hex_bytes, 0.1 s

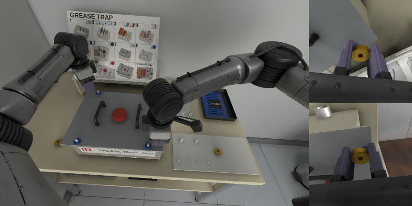R 32 406 217, 1 100 -1, 1 -1 -100, 27. L -254 405 442, 0 100 0, -62 0 78, 28. Base. Camera 615, 4 75 66, 100 -6 0

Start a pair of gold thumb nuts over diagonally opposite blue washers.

7A681B80181A8007C1FFF7AE7DC7FF80780B759FFF800800800
